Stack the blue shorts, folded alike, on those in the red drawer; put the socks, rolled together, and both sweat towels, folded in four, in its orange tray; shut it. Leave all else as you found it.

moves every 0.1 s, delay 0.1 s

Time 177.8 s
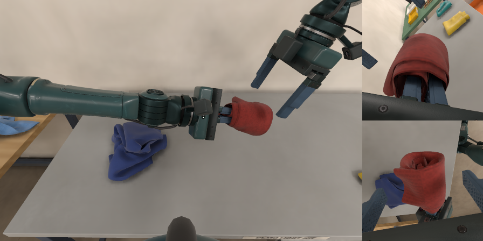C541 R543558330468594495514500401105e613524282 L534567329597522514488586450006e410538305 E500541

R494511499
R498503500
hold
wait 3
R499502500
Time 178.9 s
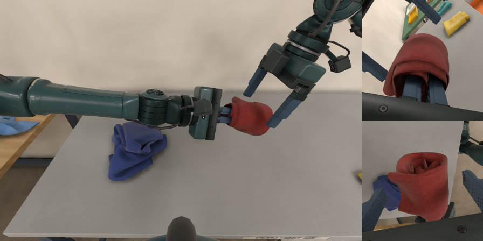C541 R540563330468594495514500401105e612525282 L534567329597522514488586450006e410538305 E500541

R498505500
R498505499
R498505499
R498505500
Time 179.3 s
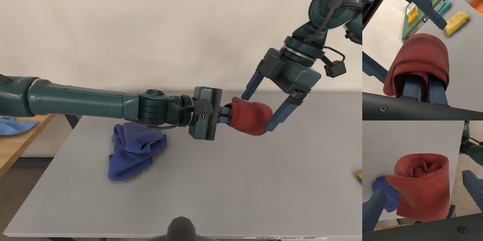C541 R540565329468595495514500401105e612525283 L534567329597522514488586450006e410538305 E500541

R498506500
R498506500
R498505500
R498505499
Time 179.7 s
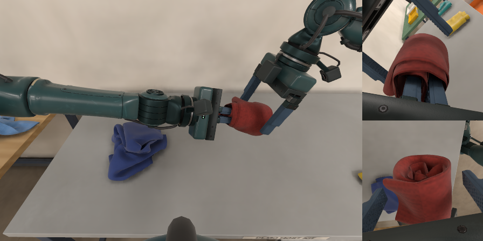C541 R539568329468594495514500401105e612526283 L534567329597522514488586450006e410538305 E500541

R498505499
R498505500
R498505500
R498505499
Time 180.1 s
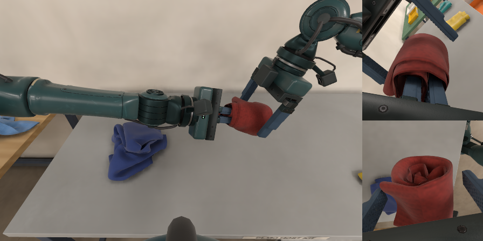C541 R538570329468595495514500401105e612527284 L534567329597522514488586450006e410538305 E500541

R498505499
R498505500
R498505500
R497505500
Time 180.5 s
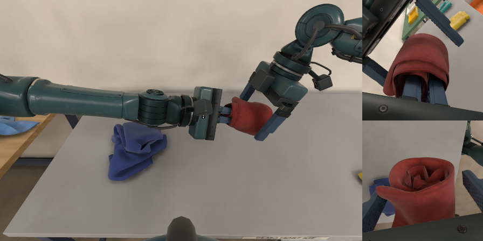C541 R537572329468595495514499401105e612528284 L534567329597522514488586450006e410538305 E500541

R498505500501499500500
R498505500
R498505499
R498506499
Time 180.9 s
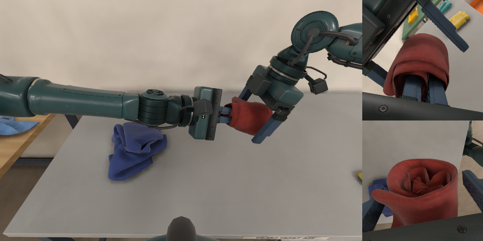C541 R536575329468595495515500401105e612529284 L534567329597522514488586450006e410538305 E500541

R498506500
R498504500
R499502500
hold
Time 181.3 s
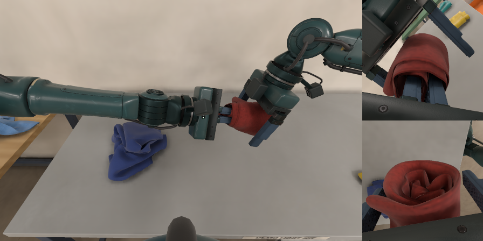C541 R535577329468595495515500401105e611529285 L534567329597522514488586450006e410538305 E500541

hold
R500500500500501500497
hold
R500500500500500500497
hold
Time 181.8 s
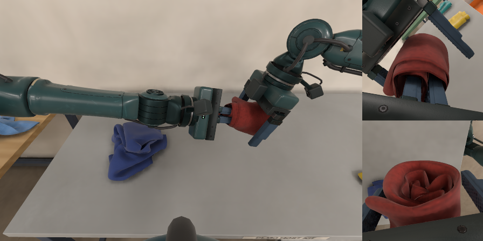C541 R535577329468595496514500401099e611529285 L534567329597522514488586450006e410538305 E500541

R500500500500500500497
hold
R500500500500500500497
hold
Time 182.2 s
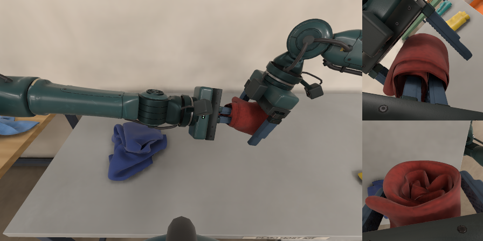C541 R535577329468595496514500401093e611529285 L534567329597522514488586450006e410538305 E500541

R500500500500500500497
hold
R500499500500500500497
hold
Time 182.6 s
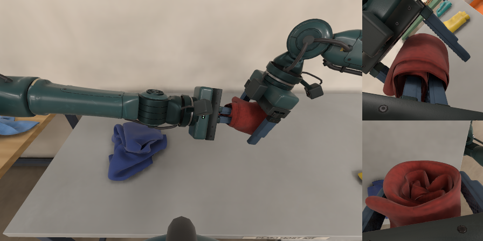C541 R535577329468595496514500401087e611529285 L534567329597522514488586450006e410538305 E500541

R500500500500500500497
hold
R500500500500500500497
hold
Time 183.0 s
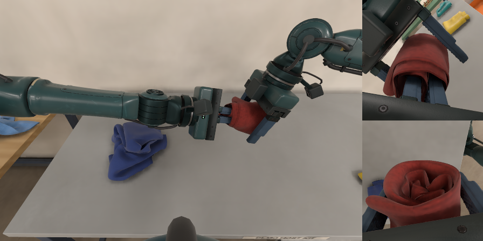C541 R535577329468595496514500401081e611529285 L534567329597522514488586450006e410538305 E500541

R500500500500500500497
hold
R500500500500500500497
hold
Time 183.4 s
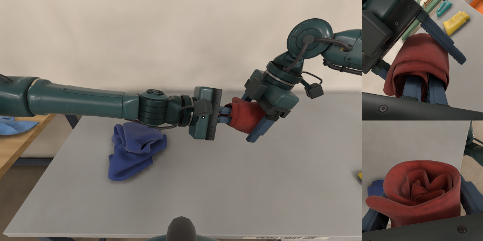C541 R535577329468595496514500401075e611529285 L534567329597522514488586450006e410538305 E500541

R500500500500500500497
hold
R500500500500500500497
hold
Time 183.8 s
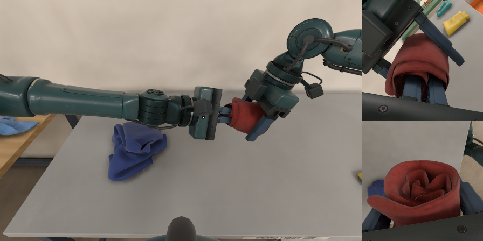C541 R535577329468595496514500401069e611529285 L534567329597522514488586450006e410538305 E500541

R500500500500500500497
hold
R500500500500500500497
hold
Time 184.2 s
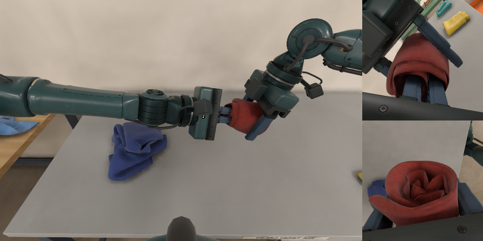C541 R535577329468595496514500401063e611529285 L534567329597522514488586450006e410538305 E500541

R500500500500500500497
hold
R500500500500500500497
hold
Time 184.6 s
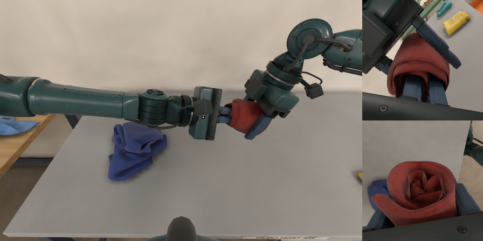C541 R535577329468595496514500401057e611529285 L534567329597522514488586450006e410538305 E500541

R500500500500500500497
hold
R500500500500500500497
hold
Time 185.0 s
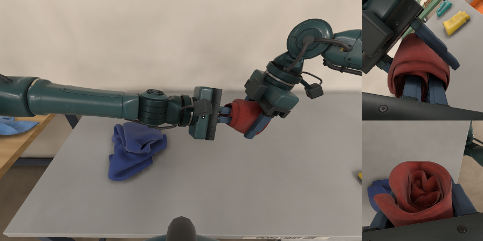C541 R535577329468595496515500401051e611529285 L534567329597522514488586450006e410538305 E500541

R500500500500500500497
hold
R500500500500500500497
hold
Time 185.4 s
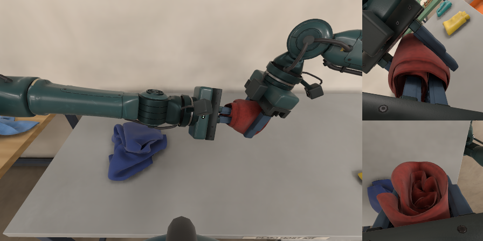C541 R535577329468595496515500401046e612529285 L534567329597522514488586450006e410538305 E500541

R500499500500500500497
hold
R500500500500500500497
hold
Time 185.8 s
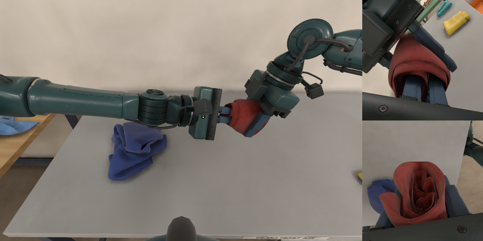C541 R535577329468595496515500401041e612529285 L534567329596522514488586450006e410538305 E500541

R500500501500500500497
hold
R500500501500500500497
hold
R500500500500500500497
